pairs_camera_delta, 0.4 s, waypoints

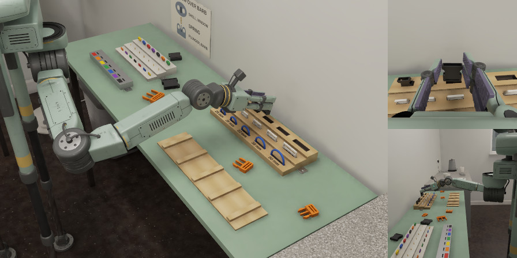R 214 -93 1428, 83 1 55, 46 53 -71, 40. Base. Camera 901, 0 -80 -60

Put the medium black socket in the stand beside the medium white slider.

position x=+8 y=+10 z=+5 rotation rx=+4.9 ry=+1.6 rz=-9.5 grip=-8
